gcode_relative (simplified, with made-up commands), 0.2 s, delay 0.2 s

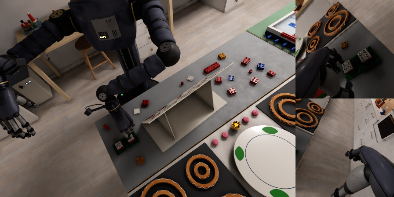R 609 -226 335, 0 0 -100, 97 25 0, 96, tips 15 -12 123, 21 106 124, 4 106 125, -13 107 122, -28 104 102. L 575 39 56, 0 0 -100, -87 -49 0, 33, tips 17 -15 112, 16 -81 115, 6 -43 82, -10 -40 66, -22 -39 60. Base. Camera 893 267 796, -55 -12 -83, 4 98 -17

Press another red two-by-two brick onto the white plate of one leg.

T2 G91 G1 X0.0 Y0.0 Z0.0 A0.0 B0.0 C0.0 S96.0
T2 M100 (thumb) 2.0 2.3 -0.6
T2 M100 (index) 2.7 1.7 -0.1
T2 M100 (middle) -0.1 -6.0 -1.1
